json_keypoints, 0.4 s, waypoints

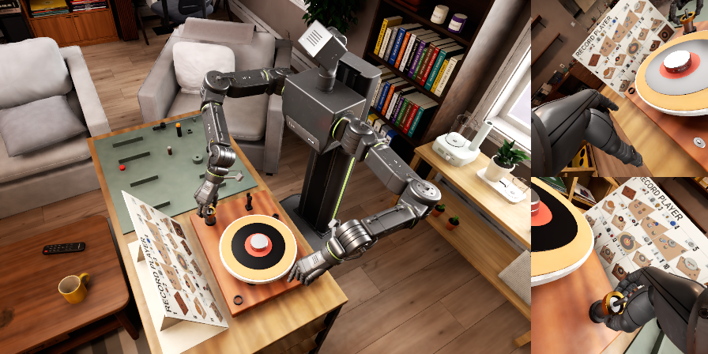R 591 65 107, 0 0 -100, 93 37 0, 36, tips 13 15 104, 19 64 105, 5 63 105, -8 36 47, -18 35 43. L 515 460 177, -1 0 -100, -94 35 0, 53, tips 13 6 105, 13 -84 105, 5 -37 62, -8 -33 55, -18 -33 50. Base. Camera 930 733 1067, -45 -52 -73, -80 60 6
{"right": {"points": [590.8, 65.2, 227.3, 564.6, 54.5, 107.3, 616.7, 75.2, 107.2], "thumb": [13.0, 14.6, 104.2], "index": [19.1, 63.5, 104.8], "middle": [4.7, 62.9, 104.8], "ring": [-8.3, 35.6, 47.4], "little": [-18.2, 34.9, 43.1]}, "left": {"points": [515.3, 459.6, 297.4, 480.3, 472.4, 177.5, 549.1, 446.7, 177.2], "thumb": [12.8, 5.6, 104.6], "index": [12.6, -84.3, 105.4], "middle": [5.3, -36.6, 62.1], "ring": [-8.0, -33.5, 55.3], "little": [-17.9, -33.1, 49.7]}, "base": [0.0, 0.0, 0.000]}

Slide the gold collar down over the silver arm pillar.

{"right": {"points": [590.5, 65.8, 215.0, 571.3, 57.8, 95.0, 609.6, 73.0, 94.9], "thumb": [13.0, 26.5, 102.2], "index": [19.3, 57.3, 103.9], "middle": [5.6, 57.2, 103.9], "ring": [-8.4, 34.9, 47.0], "little": [-18.0, 35.0, 43.2]}, "left": {"points": [515.3, 459.6, 297.3, 480.3, 472.4, 177.5, 549.0, 446.7, 177.2], "thumb": [13.0, 5.7, 104.6], "index": [12.0, -84.2, 105.3], "ring": [-8.1, -33.5, 55.4], "little": [-17.3, -33.3, 49.3]}}
